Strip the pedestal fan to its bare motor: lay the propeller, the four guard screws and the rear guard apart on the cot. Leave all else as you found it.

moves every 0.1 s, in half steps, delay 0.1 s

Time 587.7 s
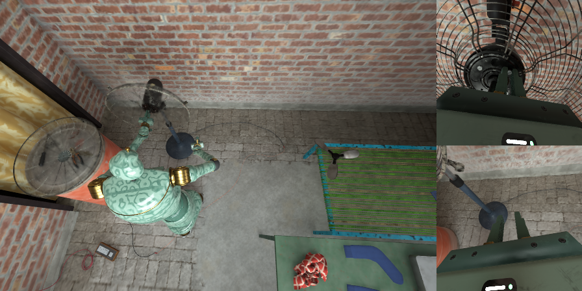C566 R435910440486567573598500518024e480832354 L335841480502498600401490502009e311830358

L501500496503500594509
L501500496502500613500
L500498500504498614500
L500500500505498612500
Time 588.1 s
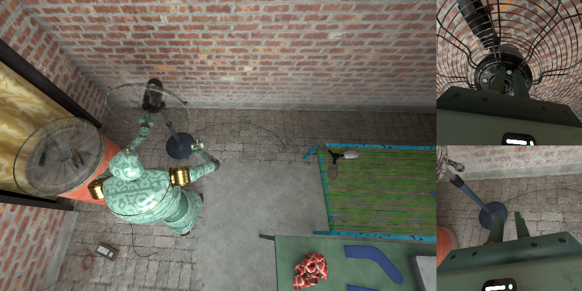C566 R435910440487567573598500518024e480832354 L336841480503498600435424501018e306827360

L500498500503500611500e482478514
L498500499502500613500
L498500499503498611500
L500500500503498611500
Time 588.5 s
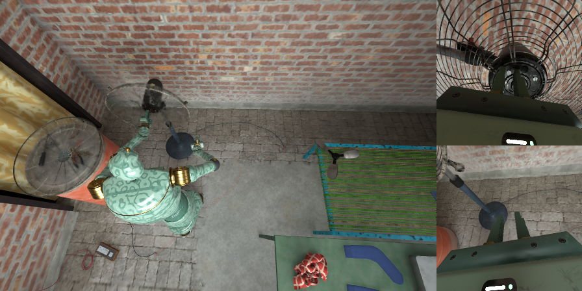C566 R435910440487567573598500518024e480832354 L336841480503498600513401498018e303823363

L500498500503500611500
L498498499503500611500e488472516
L498498499503498611500
L500498500502498610500
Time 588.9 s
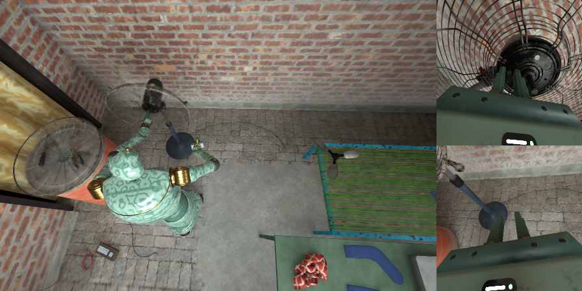C566 R435910440487567573598500518024e480832354 L336841480503498600582443497018e301818366

L500500500502498610500
L500500500503500611500
L500498500503500611500e498472516
L500498500503498611500
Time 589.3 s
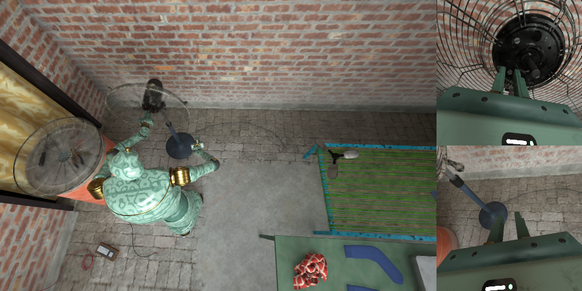C566 R435910440487567573598500518024e480832353 L336841480503499600597523498018e301813369

L501498498503498611500
L501498498502500610500
L500498500500500612500
L500498500502498613500e511470515
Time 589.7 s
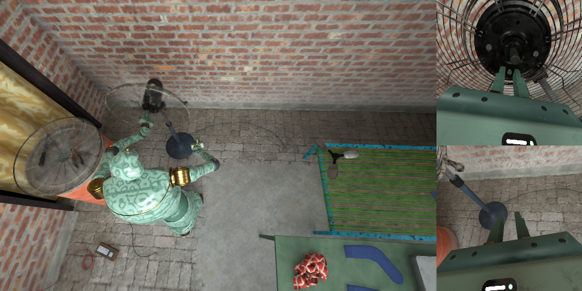C566 R435910440487567573598500518024e480832354 L336841480503499600548588500018e301807371

L500498500503498611500
L500498500503498611500
L500498500503500611500
L500498500502498610500
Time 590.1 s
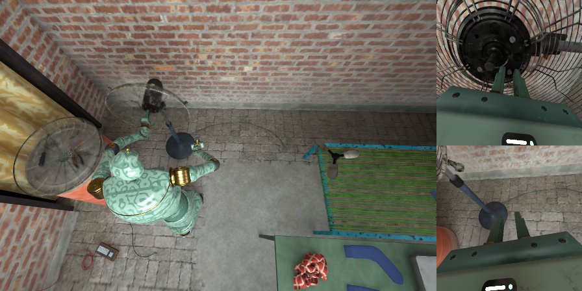C566 R435910440487567573598500518024e480832354 L336841480502498600476597502018e304803373

L500498500502498603500
L501498498502500566500
hold
hold
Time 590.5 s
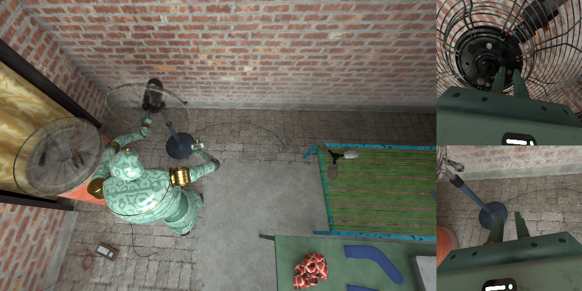C566 R435910440486567573598500518024e480832354 L336841480503498600425567503018e306799375

hold
L500500500499500454482e498504499
L500500500497500406500
L500500497497500389500
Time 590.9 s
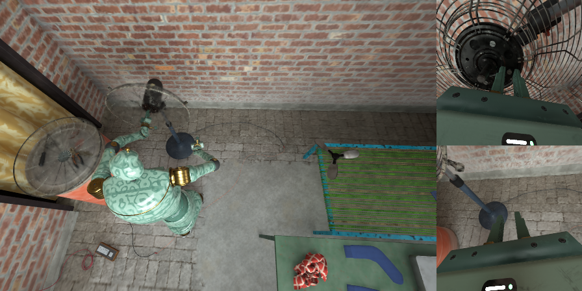C566 R435910440486567573598500518024e480832354 L336841480502499600452588502018e305800375

L498500496497502389500
L500500497498502390500
L500500497498500390500
L500498497498500387500
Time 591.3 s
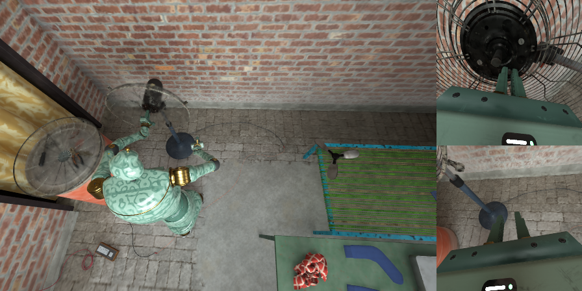C566 R435910440486567573598500518024e480832354 L336841480502499600533594500009e302806372

L500498497497502389500e491522489
L500498497498502390500
L500498497498500390500
L500498497498498387500
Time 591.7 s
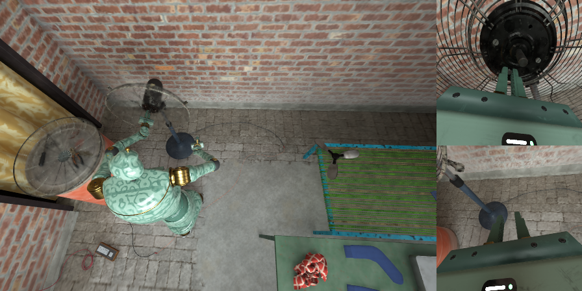C566 R435910440487567573598500518024e480832354 L336842480503499600592539497009e301812369

L500498497498500387500
L500496497497500389500e498520489
L500496497497500389500
L500496497497500389500
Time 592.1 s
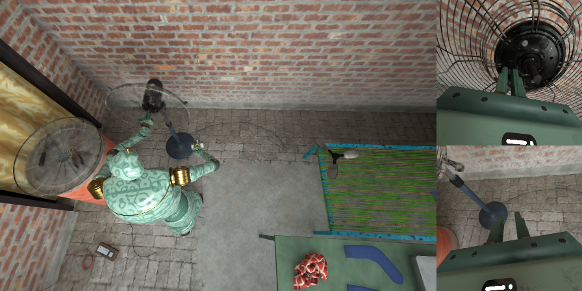C566 R435910440487567573598500518024e480832354 L336841480503499600590457497009e301817366

L498496496497500389500
L498496496497498389500
L498498496497498389500e509520487
L498498496497500389500
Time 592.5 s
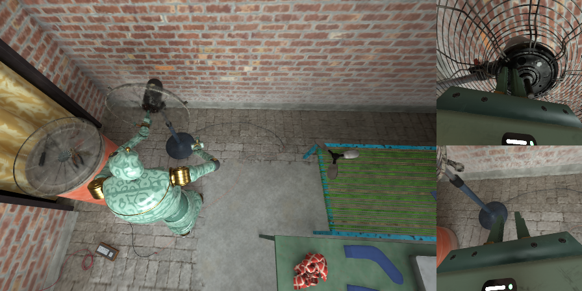C566 R435910440487567573598500518024e480832354 L336841480503499600538408498009e302821364

L498498496497500389500
L498498496497498389500
L498498496497498389500
L498498496497500389500e513518489
